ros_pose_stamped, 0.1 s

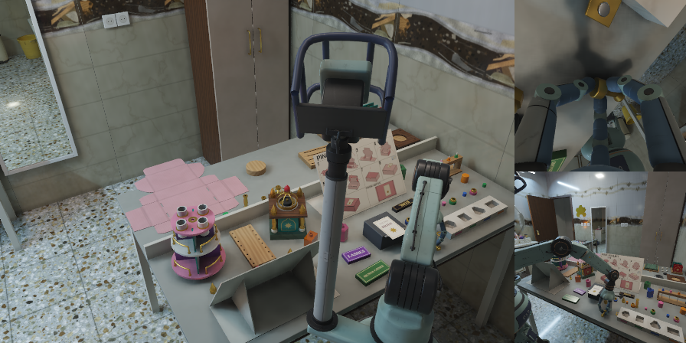R 573 -15 19, -22 -26 -94, -58 -74 34, 16, tips 0 -16 146, 14 8 146, -13 8 146. Base. Camera -893 -42 1271, 73 39 -56, 45 -89 -4
pose: {position: {x: 0.5731, y: -0.0146, z: 0.0191}, orientation: {x: 0.930, y: -0.323, z: -0.062, w: 0.164}}
gripper: {position: 0.0155}
thumb: {thumb_x: 0.0000, thumb_y: -0.0155, thumb_z: 0.1459}
index: {index_x: 0.0138, index_y: 0.0084, index_z: 0.1463}
middle: {middle_x: -0.0134, middle_y: 0.0080, middle_z: 0.1457}
base: {forward: 0.0000, left: 0.0000, turn_left: 0.000}

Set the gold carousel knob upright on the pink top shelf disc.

pose: {position: {x: 0.5731, y: -0.0147, z: 0.0376}, orientation: {x: 0.930, y: -0.323, z: -0.062, w: 0.164}}
gripper: {position: 0.0011}
thumb: {thumb_x: 0.0000, thumb_y: -0.0001, thumb_z: 0.1381}
index: {index_x: -0.0058, index_y: -0.0039, index_z: 0.1338}
middle: {middle_x: 0.0051, middle_y: -0.0030, middle_z: 0.1340}
base: {forward: 0.0000, left: 0.0001, turn_left: 0.000}
